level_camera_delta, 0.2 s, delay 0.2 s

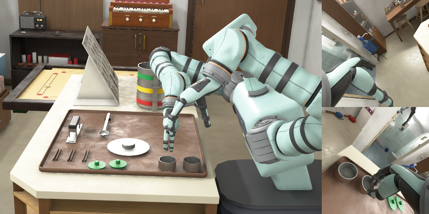R 54 575 1302, -2 100 -8, -23 -9 -97, 17, tips 12 24 104, 20 54 105, 5 54 105. L 80 372 953, 0 100 0, 85 0 52, 81, tips 13 10 103, 18 -89 104, 3 -90 105. Base. Camera 640, 2 33 95, 100 -5 0

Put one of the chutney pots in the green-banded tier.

R499501499500500500500t500500500i500500500m500500500 L498501499500500500500 B500500500
